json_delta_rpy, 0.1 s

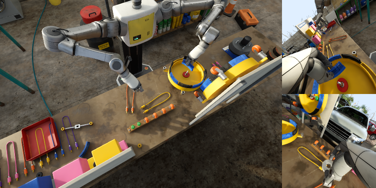R 535 -257 215, -4 16 -99, 97 25 0, 23, tips 15 23 122, 17 76 124, 7 48 71, -11 45 62. L 526 183 203, 1 -1 -100, -23 97 -1, 5, tips 16 -38 134, 26 -58 136, 6 -59 135, -11 -47 60. Base. Camera 939 -448 1024, -39 21 -90, 48 88 0

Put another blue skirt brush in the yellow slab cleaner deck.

{"right": {"grip": 0.08}, "left": {"position": {"x": 2.5, "y": 26.3, "z": -1.1}, "rotation": {"roll": 0.0, "pitch": 0.0, "yaw": -2.1}, "grip": 0.00}}
